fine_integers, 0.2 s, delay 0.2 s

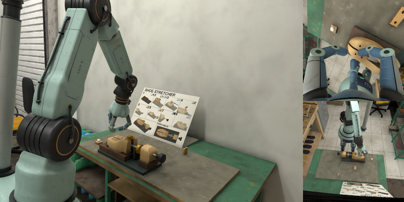R 366 200 125, 4 30 -95, -9 -95 -30, 26, tips 0 -24 132, 17 10 132, -17 10 132. Base. Camera -269 -555 465, 75 64 -20, 66 -75 5
36614,19978,12517,-28347,1422,-420,2646,0,-2430,13227,1714,1001,13219,-1682,996,13204,0,0,0

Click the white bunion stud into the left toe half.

36568,25954,9748,-29576,-410,-621,2676,0,-2106,13149,1814,1101,13218,-1882,1096,13204,12,7,2
